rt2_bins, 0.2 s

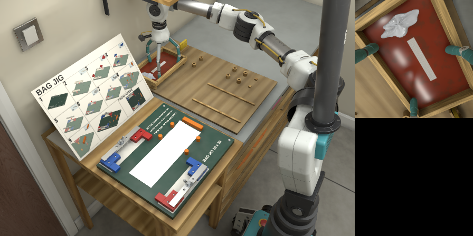R 757 -281 49, -2 0 -100, 42 -91 -1, 138, tips 0 -78 199, 61 36 200, -67 38 200. Base. Camera 56 705 1004, 36 -57 -73, -85 -53 -1

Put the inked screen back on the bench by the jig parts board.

0 128 129 126 129 127 129 1 128 128 128 128 128 128 128 128 128 128 128 128
